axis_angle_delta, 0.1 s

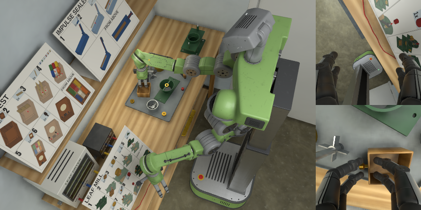R 628 -140 45, 0 0 -100, -28 96 0, 21, tips 18 -18 147, 18 18 147, -18 18 147, -18 -18 147. L 310 452 148, 0 0 -100, 82 -58 0, 126, tips 18 74 147, 18 -74 147, -18 -74 147, -18 74 147. Base. Camera 40 807 1580, 25 -46 -85, -93 -36 -8

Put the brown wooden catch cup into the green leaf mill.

right position: 0.0 0.0 0.0; gripper: 1.1; thumb: 0.0 0.4 0.0; index: 0.0 -0.4 0.0; middle: 0.0 -0.4 0.0; ring: 0.0 0.4 0.0
left position: 0.0 0.0 0.0; rotation: 0.59 -0.81 -0.03 0.1
base: 0.0 0.0 0.0
